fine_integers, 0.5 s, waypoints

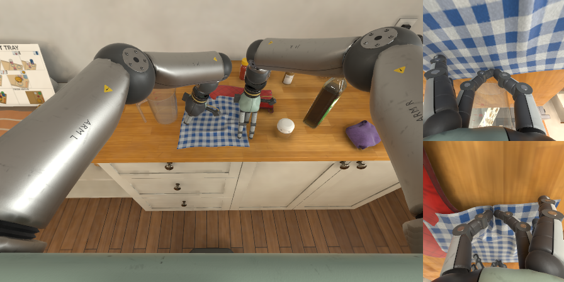R 661 -132 929, 0 7 -100, -100 0 0, 0, tips 0 -10 145, 23 83 143, 0 8 147, -23 83 143. L 660 95 930, 12 34 -93, -94 34 1, 0, tips 0 7 145, 23 -87 141, 0 -4 148, -23 -86 142. Base. Head 0 55. Camera 129 -1 1541, 57 0 -82, 0 -100 0
66076,-13187,92937,-21881,21819,701,0,0,-984,14520,2303,8308,14310,0,775,14666,-2303,8309,14309,65974,9512,93026,-16233,23141,3121,0,0,730,14543,2303,-8676,14137,0,-383,14784,-2303,-8638,14168,0,0,0,16,9596

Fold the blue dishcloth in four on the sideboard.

65941,-13135,92927,-21886,21828,700,0,0,859,13603,2303,8084,14437,0,-1815,13193,-2303,8086,14436,65830,9719,92985,-16234,23144,3143,0,0,-1156,13532,2303,-7959,14469,0,2540,13011,-2303,-8733,14088,6,-22,-1,16,9587
